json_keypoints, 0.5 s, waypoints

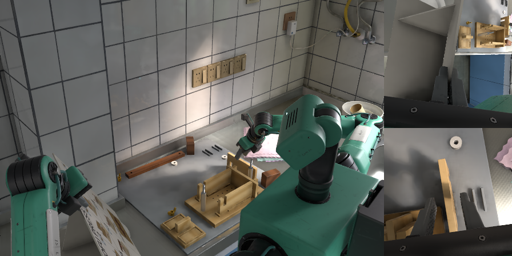R 547 -483 102, 45 -7 -89, -17 -99 -1, 36. L 440 364 430, 24 -57 -78, -31 -81 50, 3. Base. Camera -224 778 1048, 55 -67 -49, -77 -64 1
{"right": {"points": [493.7, -474.5, 208.6, 552.2, -455.3, 101.9, 542.7, -510.8, 101.5]}, "left": {"points": [411.9, 432.8, 524.6, 436.8, 354.8, 436.1, 443.9, 373.2, 424.8]}, "base": [0.0, 0.0, 0.000]}

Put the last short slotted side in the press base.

{"right": {"points": [510.6, -477.5, 175.5, 569.2, -458.3, 68.8, 559.7, -513.8, 68.4]}, "left": {"points": [412.1, 433.1, 525.0, 437.3, 355.7, 436.3, 443.6, 372.0, 426.1]}}
